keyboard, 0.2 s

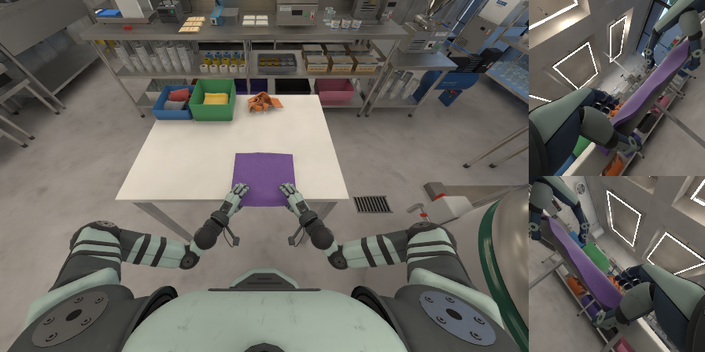R 78 613 315, -35 67 66, -31 -74 59, 70, tips 13 -2 105, 17 81 105, 4 81 106, -11 81 102. L -79 613 313, 36 67 65, -32 74 -59, 69, tips 13 2 104, 17 -80 105, 4 -80 105, -10 -81 102. Base. Head 0 56. Camera 1409, 0 83 56, 100 0 0

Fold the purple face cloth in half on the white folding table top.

R> r3 s2 x7 thumb 0 4 0 index 0 -3 0 middle 0 -4 0 ring 0 -5 1 L> r3 s1 x9 thumb 0 -5 0 index 0 4 0 middle 0 5 0 ring 0 4 0
